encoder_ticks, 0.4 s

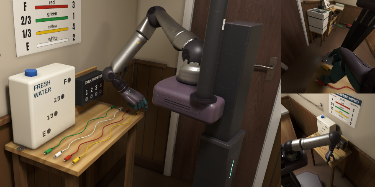R joints 25 73 39 101 116 -81 50, 385 -77 840, 11 -42 -90, -97 -24 -1, 47, tips 15 5 123, 15 89 124, 6 44 74, -10 40 66, -21 39 60. Torso joints 776. Base. Camera -423 996 1420, 56 -75 -35, -78 -62 8
2331,2876,2494,3198,3363,1125,2618,47,15,5,123,15,89,124,6,44,74,-10,40,66,-21,39,60,776,0,0,2048

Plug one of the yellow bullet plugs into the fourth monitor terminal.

2329,2914,2480,3159,3372,1136,2633,28,16,18,107,16,75,108,6,44,74,-10,40,65,-21,39,60,776,0,0,2048
